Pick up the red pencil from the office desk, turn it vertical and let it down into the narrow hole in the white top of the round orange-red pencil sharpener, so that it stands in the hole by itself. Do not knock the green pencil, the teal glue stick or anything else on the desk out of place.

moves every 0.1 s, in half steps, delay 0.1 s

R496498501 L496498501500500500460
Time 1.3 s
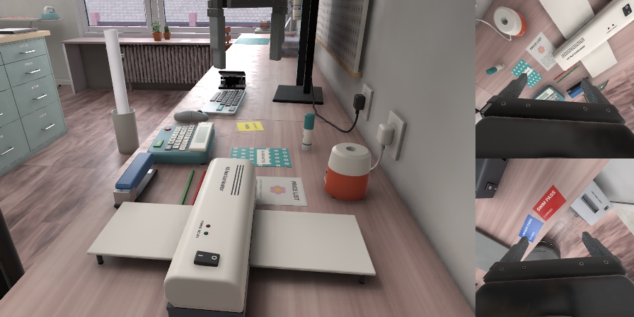C526 R410567223500600500422500438110e359515277 L504528388500600500422500438110e482473458

L493500504500494500460
L487502505499486502460
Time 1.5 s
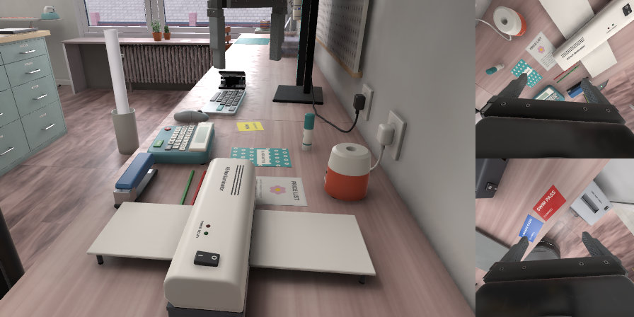C526 R409567223500600500422500438110e359515277 L504528388500600500422500437110e482473458

L481504507497476505500
L475506508498470507460
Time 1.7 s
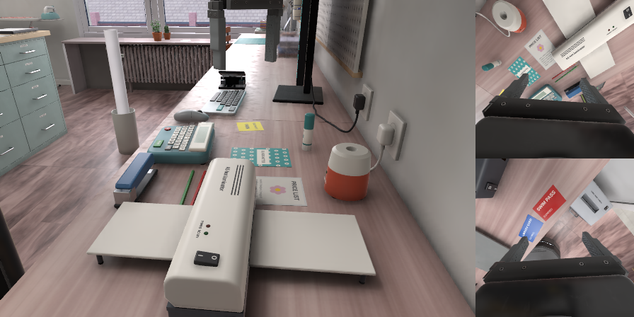C526 R409567223500600500422500438110e359515277 L503528388498600500427498432098e482472459

L474508511498466509460
L474510511498466509460
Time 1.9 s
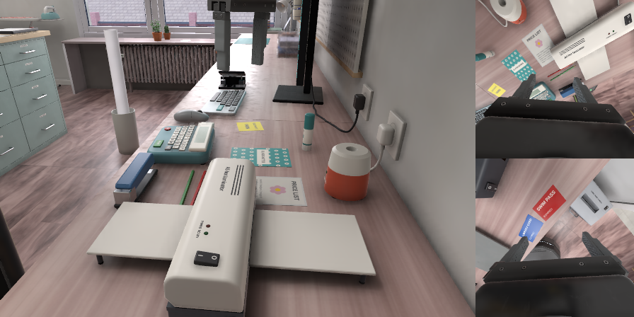C526 R409567223500600500422500438110e359515277 L500530389496600498436496423069e481470460

L474512511498466507460
L473512509498464507468
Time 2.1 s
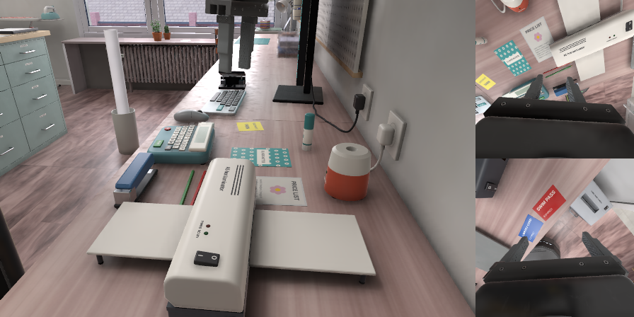C526 R409567223500600500422500438110e359515277 L498531390493600497447493416040e481468461

L475510508498464509500
L477512508496466509500
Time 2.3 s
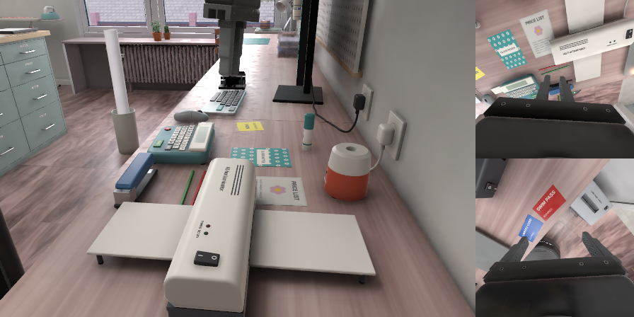C526 R409567223500600500422500438110e359515277 L495533391490599495460492409015e480465463

L478514510498466507500
L477514508498466507500
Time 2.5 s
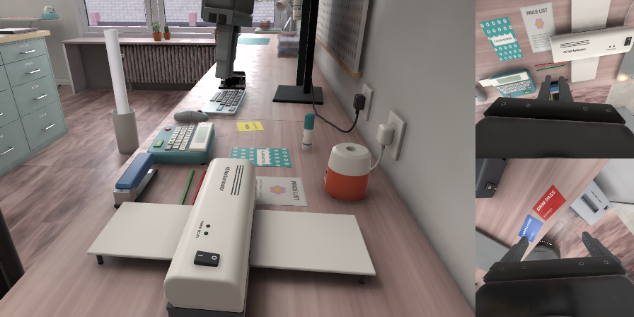C526 R409567223500600500422500438110e359515277 L493535392488599492472489405015e479462464

L479512507498466507500
L479514507498466507500
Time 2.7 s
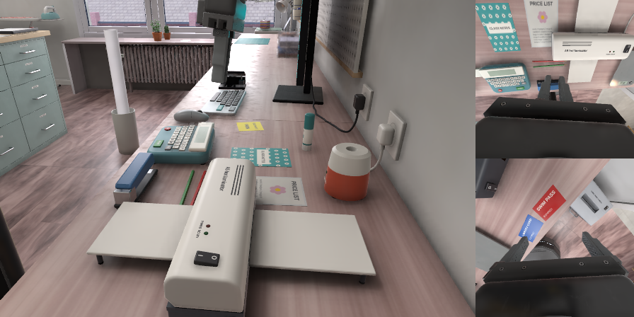C526 R409567223500600500422500438110e359515277 L491536393486599490486488402015e478460465

L479516507496466509500
L480516509496466509500
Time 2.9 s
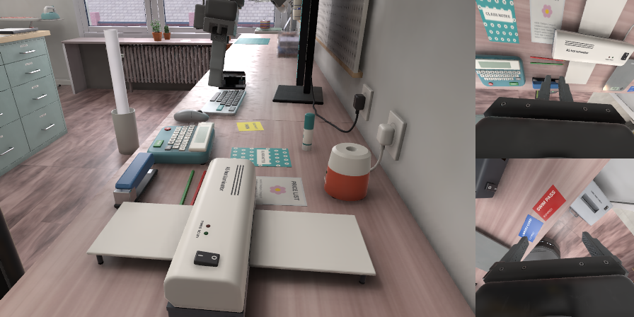C526 R409567223500600500422500438110e359515277 L489538393485598487499487401015e478458466

L482514509498464507500
L481516507498464507500
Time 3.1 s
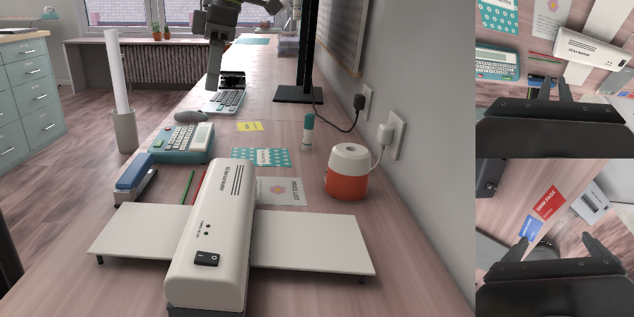C526 R409567223500600500422500438110e359515277 L487541394483597484513486402015e477456467

L481516507498466507500
L483518506498466509500
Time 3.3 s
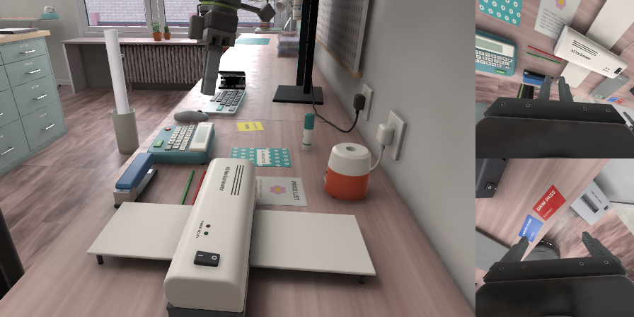C526 R409567223500600500422500438110e359515277 L485543395483597481527486405015e476455467

L485518506498466509500
L485518506498466507500
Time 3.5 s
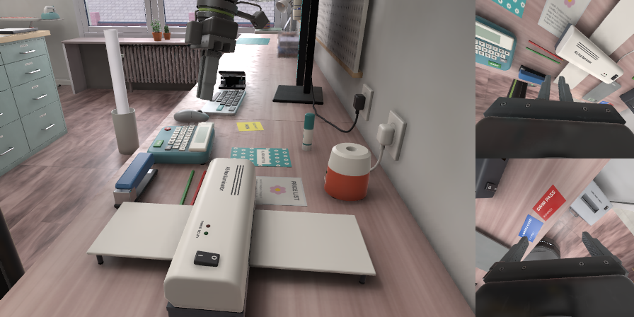C526 R409567223500600500422500438110e359515277 L484545395483596478540486409015e475457469

L485518506498466507500
L487520505498466507500
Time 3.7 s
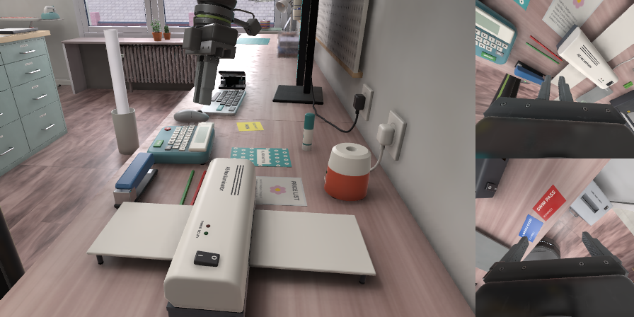C526 R409567223500600500422500438110e359515277 L483547396483595475552487416015e473458470

L488520503498466507500
L488520503498466507500
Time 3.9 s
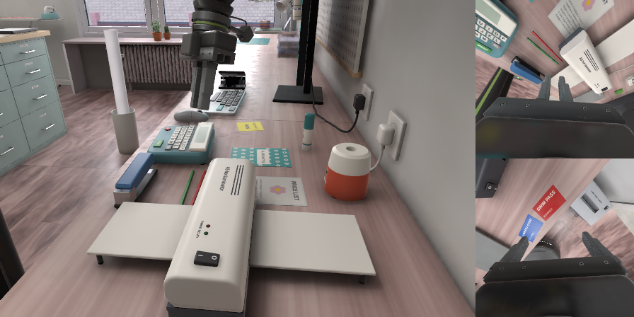C526 R409567223500600500422500438110e359515277 L482550396484595472563488423015e471461472

L489522505498466509500
L491522504498466509500
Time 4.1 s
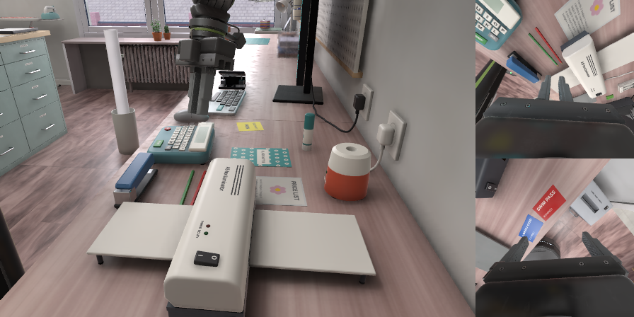C526 R409567223500600500422500438110e359515277 L481553396485594469573489433015e469464474

L493522504498464507500
L495524503498464507500
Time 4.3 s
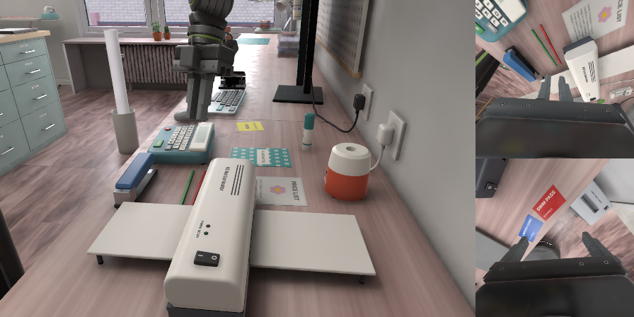C526 R409567223500600500422500438110e359515277 L480555397486593466582492443015e466468476

L494524501498466507500
L494524501498466507500
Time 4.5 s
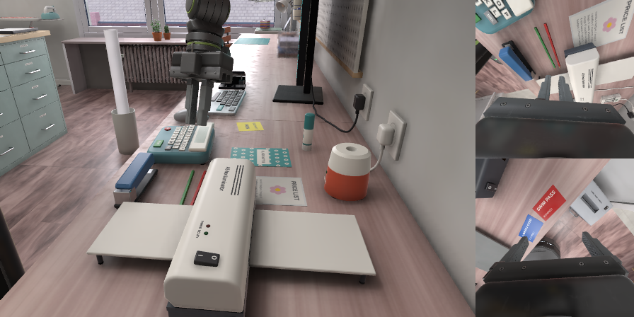C526 R409567223500600500422500438110e359515277 L480558397488592464589494455015e463472477

L496524501498466507500
L498524500498466507500
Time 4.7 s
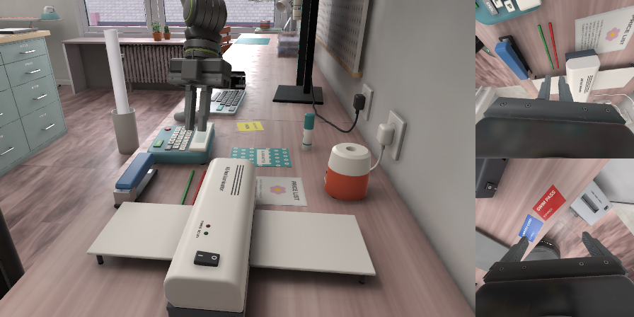C526 R409567223500600500422500438110e359515277 L479561397491592461595496468015e460477478

L500520500498470507500
L499514502497478505500
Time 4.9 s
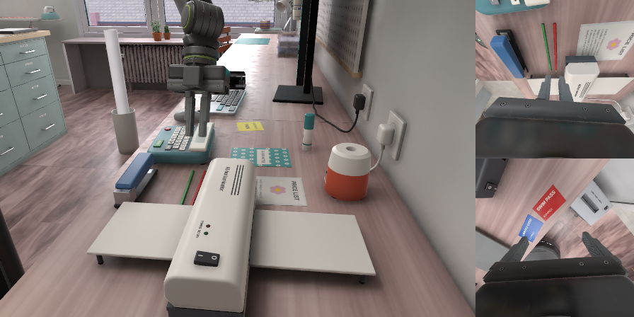C526 R409567223500600500422500438110e359515277 L479564397493591459598498480015e456481479

L498506500499488502500
L498502500
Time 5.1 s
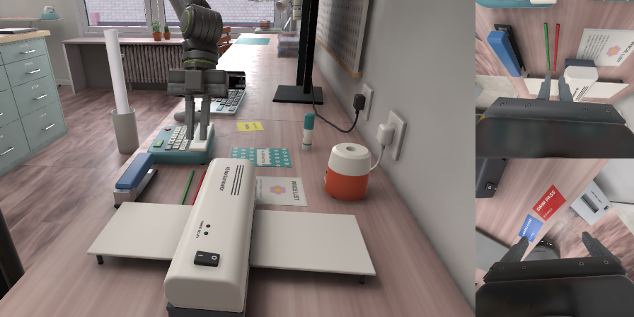C526 R409567223500600500422500438110e359515277 L479566397494591458599500487015e454484480

hold
hold
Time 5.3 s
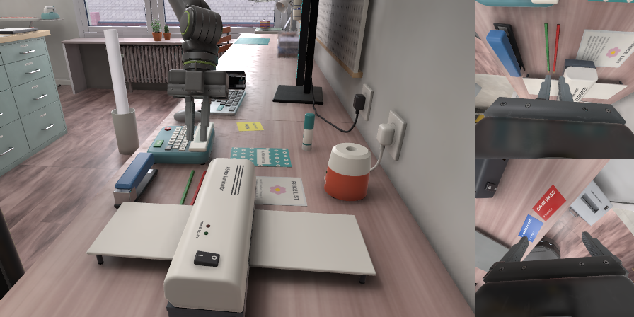C526 R409567223500600500422500438110e359515277 L480566397495591458599500488015e454484480

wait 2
L496496501
L494496501
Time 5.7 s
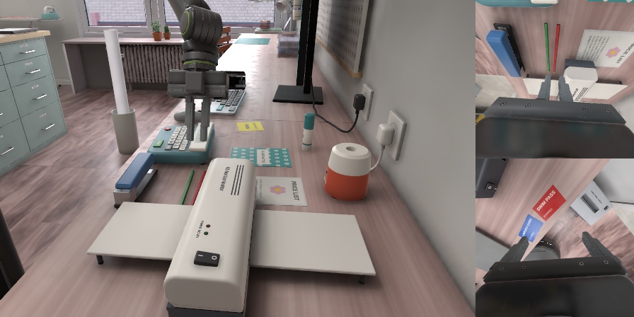C526 R409567223500600500422500438110e359515277 L480566397495591458599500488015e454484480

hold
hold
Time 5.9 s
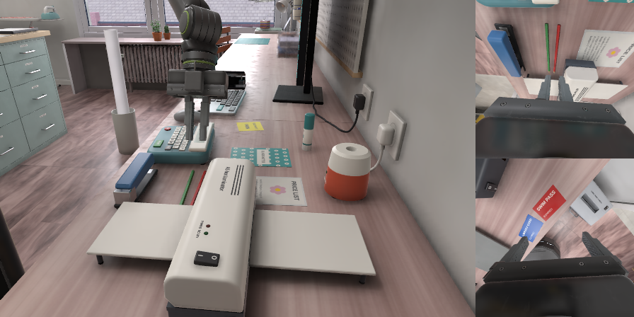C526 R409567223500600500422500438110e359515277 L479566397495591458599500488015e454484480

L498496500
hold
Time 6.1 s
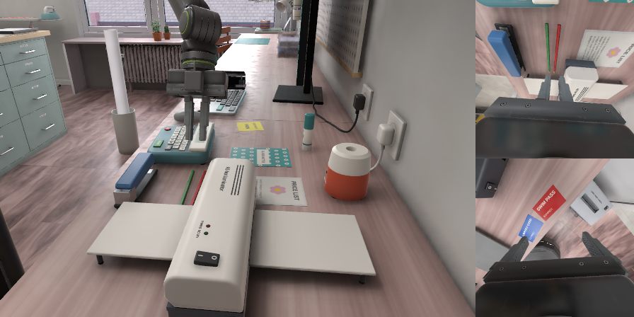C526 R409567223500600500422500438110e359515277 L479566397495591458599500488015e454484480

hold
hold
L496514478498500500500
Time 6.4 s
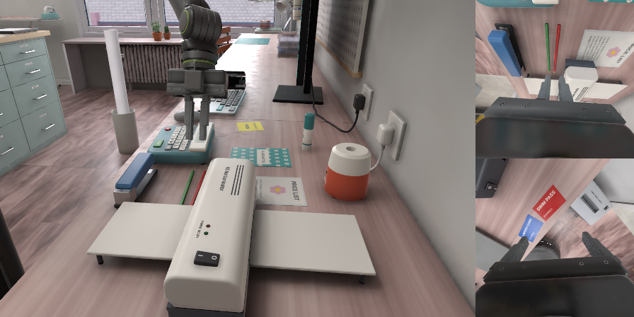C526 R409567223500600500422500438110e359515277 L479565397495591458599500488015e454484480

L496532460494498500500
L496558460492498500500
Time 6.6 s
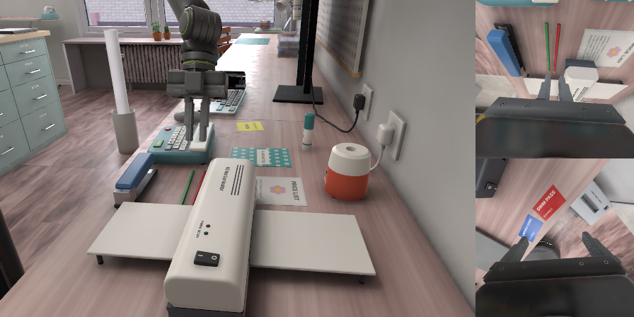C526 R409567223500600500422500438110e359515277 L479567395494591458599500488015e452488479

L496580470492500500500
L496580483492500500500
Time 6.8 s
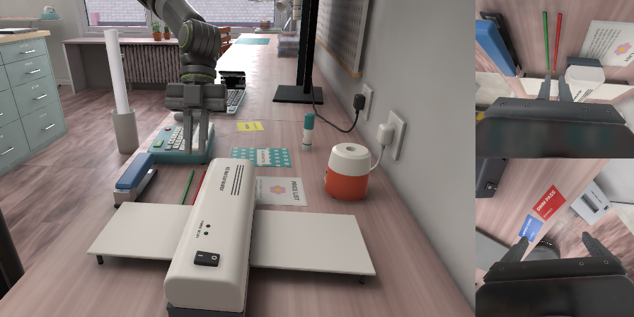C526 R409567223500600500422500438110e359515277 L479573391495589455599500489015e446500475

L497568495494500501500
L498550500
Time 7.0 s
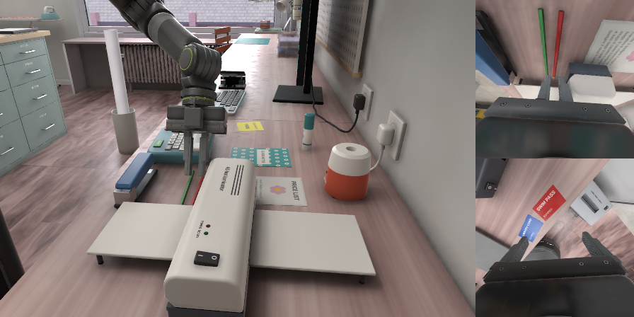C526 R409567223500600500422500438110e359515277 L479583388494587452599500488015e440510471

L498532500
L498518500500500498500
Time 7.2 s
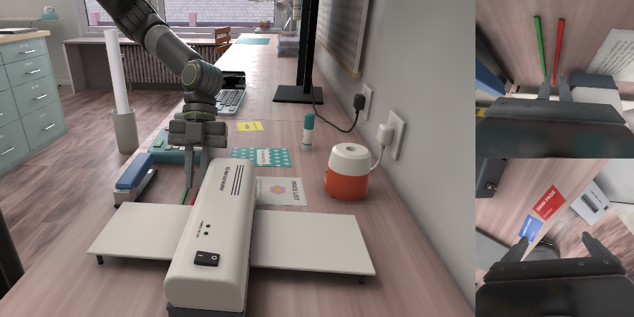C526 R409567223500600500422500438110e359515277 L479589388494587451599501488015e438515468

L498510500
L499504502
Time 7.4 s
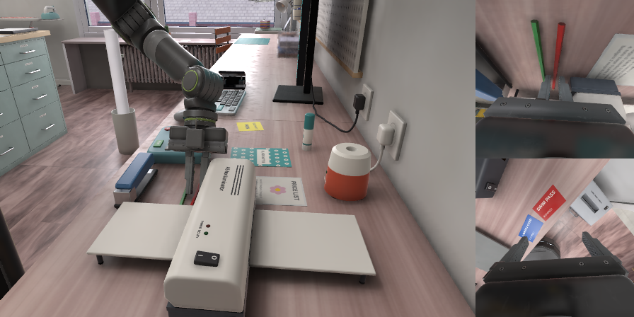C526 R409567223500600500422500438110e359515277 L479591388494587451599500488015e437517466

hold
hold
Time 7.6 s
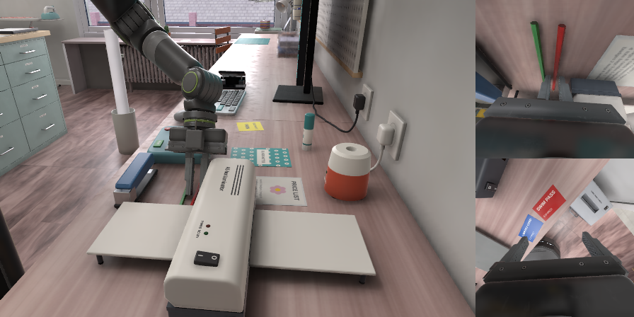C526 R409567223500600500422500438110e359515277 L479591388494587450599500488015e436517466

L499502502500500500485
hold
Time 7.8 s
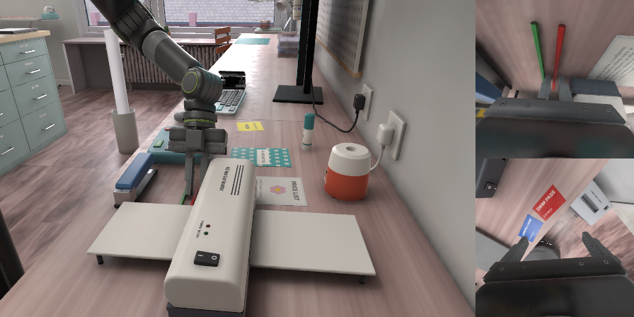C526 R409567223500600500422500438110e359515277 L479591388494587450599500488015e436517466

hold
hold
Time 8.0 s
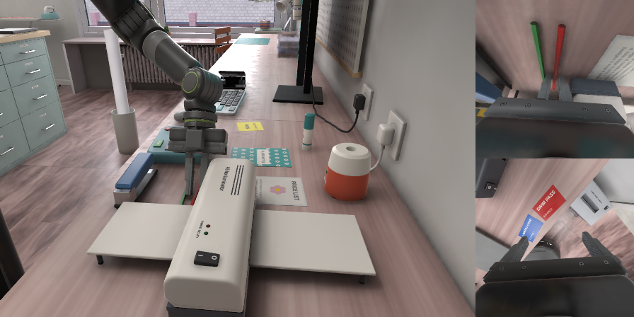C526 R409567223500600500422500438110e359515277 L479591388494586450599500488010e436517466

L498502500
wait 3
L498480500506498499500
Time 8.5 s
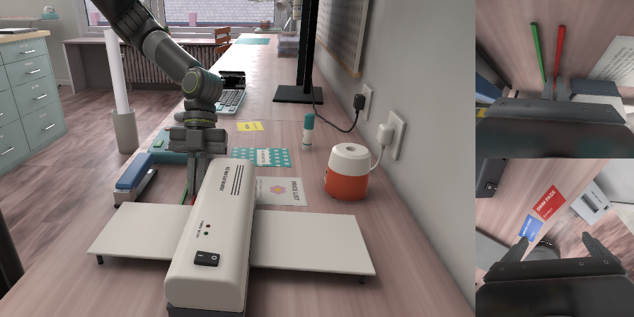C526 R409567223500600500422500438110e359515277 L479591388494586450599500488006e436517466

L498456500512498499500
R498498500 L500434498522500498500
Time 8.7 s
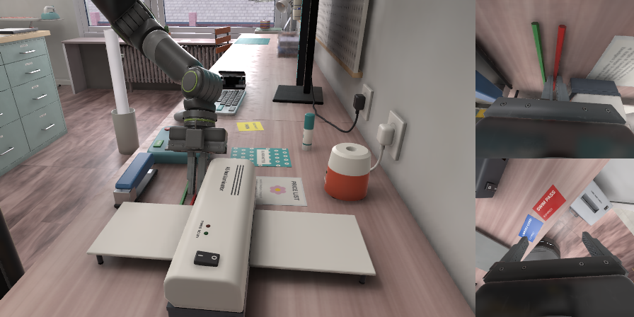C526 R409567223500600500422500438110e359515277 L479590388495587452599500489006e437516467

L500420498532502498500
L503416497536504497500
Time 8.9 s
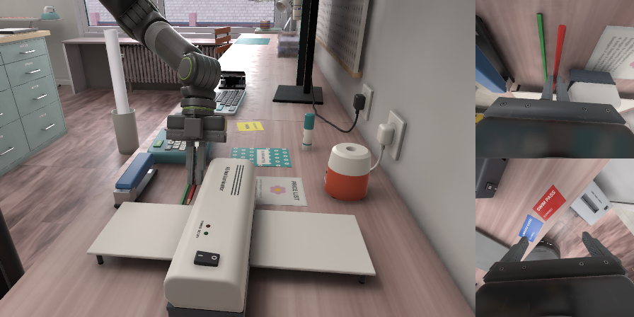C526 R409567223500600500422500438110e359515277 L479583388495591459599500489006e440513468

L510418498538506494500
L516424498536510495500
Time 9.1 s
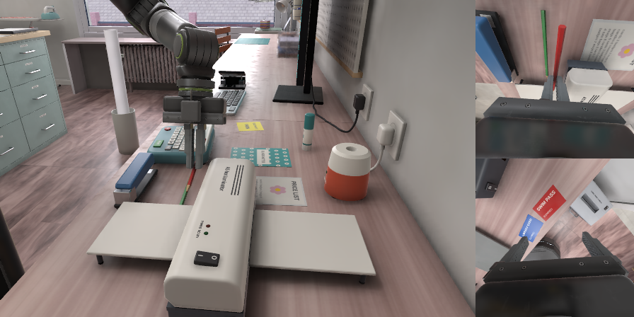C526 R409567223500600500422500438110e359515277 L479574388496596472599500488006e447510467

L524428498534514495500
L544428503528522495500
